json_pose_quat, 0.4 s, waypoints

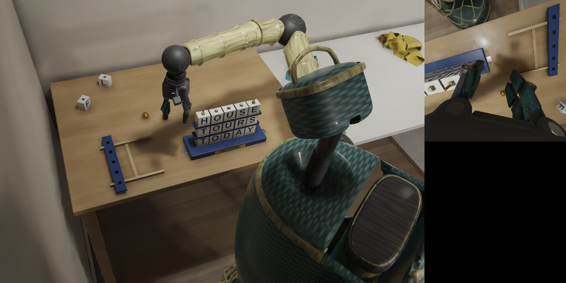R 588 -130 207, -1 0 -100, 90 44 0, 56. Base. Camera -58 623 1178, 36 -56 -75, -80 -60 6
{"arm": {"position": [0.588, -0.130, 0.207], "rotation": [0.003, -0.530, -0.848, 0.001], "gripper": 0.056}, "base": [0.000, 0.000, 0.000]}

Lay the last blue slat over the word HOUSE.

{"arm": {"position": [0.623, -0.076, 0.171], "rotation": [0.001, -0.785, -0.619, -0.001]}}
